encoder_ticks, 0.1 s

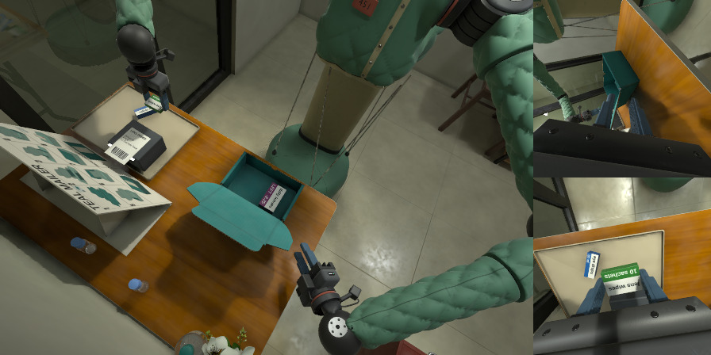R joints 73 80 -88 121 79 -78 38, 589 -475 872, 0 0 -100, -7 100 0, 58. L joints 76 40 -97 79 146 -85 -42, 752 148 860, -63 -64 -43, 57 0 -82, 26. Torso joints 677. Base. Camera 966 66 1565, -44 -14 -89, -51 85 12
2876,2964,1046,3427,2946,1156,2482,58,2911,2507,943,2948,3713,1078,1570,26,677,0,0,2048

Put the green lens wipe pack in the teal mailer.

2876,2914,1050,3449,2935,1138,2553,54,2911,2507,943,2948,3713,1078,1570,26,678,0,0,2048
